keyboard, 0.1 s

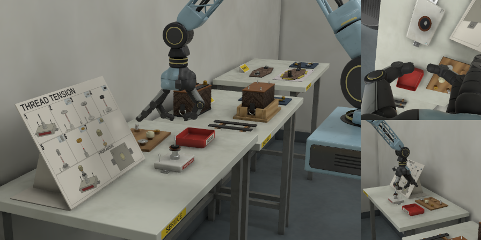R -4 454 1654, 1 100 1, -100 1 6, 27, tips 0 -27 157, 30 124 157, 0 24 160, -30 118 163. Camera 578, 0 27 96, 100 0 0

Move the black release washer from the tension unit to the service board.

> d1 f2 s18 q4
